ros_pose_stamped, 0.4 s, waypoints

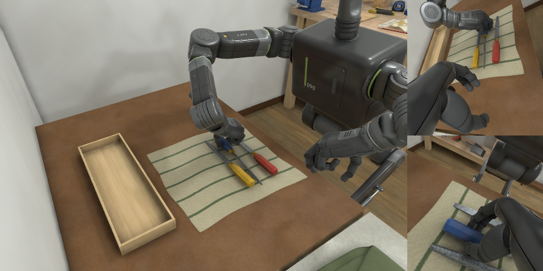R 421 -81 20, 0 -28 -96, -100 0 0, 21, tips 16 27 125, 24 63 126, 6 63 125, -10 43 55, -22 42 51. L 358 261 140, 0 0 -100, -44 90 0, 50, tips 15 -14 124, 24 -79 125, 6 -79 126, -10 -40 66, -21 -39 60. Base. Camera 843 542 619, -38 -70 -60, -87 50 -3
right_pose: {position: {x: 0.4208, y: -0.0814, z: 0.0204}, orientation: {x: 0.699, y: -0.701, z: 0.100, w: 0.098}}
right_gripper: {position: 0.0211}
right_thumb: {thumb_x: 0.0156, thumb_y: 0.0271, thumb_z: 0.1247}
right_index: {index_x: 0.0239, index_y: 0.0633, index_z: 0.1259}
right_middle: {middle_x: 0.0060, middle_y: 0.0631, middle_z: 0.1254}
right_ring: {ring_x: -0.0098, ring_y: 0.0427, ring_z: 0.0555}
right_little: {little_x: -0.0218, little_y: 0.0416, little_z: 0.0507}
left_pose: {position: {x: 0.3580, y: 0.2612, z: 0.1400}, orientation: {x: 0.227, y: -0.974, z: 0.002, w: 0.001}}
left_gripper: {position: 0.0498}
left_thumb: {thumb_x: 0.0148, thumb_y: -0.0144, thumb_z: 0.1242}
left_index: {index_x: 0.0238, index_y: -0.0793, index_z: 0.1254}
left_middle: {middle_x: 0.0059, middle_y: -0.0791, middle_z: 0.1258}
left_ring: {ring_x: -0.0098, ring_y: -0.0404, ring_z: 0.0662}
left_little: {little_x: -0.0213, little_y: -0.0392, little_z: 0.0598}
base: {forward: 0.0000, left: 0.0000, turn_left: 0.000}

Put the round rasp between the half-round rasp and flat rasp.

right_pose: {position: {x: 0.4109, y: -0.0870, z: 0.0610}, orientation: {x: 0.648, y: -0.750, z: 0.093, w: 0.091}}
right_gripper: {position: 0.0303}
right_thumb: {thumb_x: 0.0155, thumb_y: 0.0219, thumb_z: 0.1247}
right_index: {index_x: 0.0234, index_y: 0.0706, index_z: 0.1258}
right_middle: {middle_x: 0.0059, middle_y: 0.0704, middle_z: 0.1254}
right_ring: {ring_x: -0.0098, ring_y: 0.0417, ring_z: 0.0575}
right_little: {little_x: -0.0211, little_y: 0.0408, little_z: 0.0514}
left_pose: {position: {x: 0.3423, y: 0.2130, z: 0.1163}, orientation: {x: 0.150, y: -0.989, z: 0.003, w: -0.001}}
left_gripper: {position: 0.0501}
left_thumb: {thumb_x: 0.0152, thumb_y: -0.0140, thumb_z: 0.1239}
left_index: {index_x: 0.0237, index_y: -0.0799, index_z: 0.1251}
left_middle: {middle_x: 0.0058, middle_y: -0.0793, middle_z: 0.1258}
left_ring: {ring_x: -0.0098, ring_y: -0.0404, ring_z: 0.0663}
left_little: {little_x: -0.0211, little_y: -0.0392, little_z: 0.0599}
base: {forward: 0.0000, left: -0.0001, turn_left: 0.000}
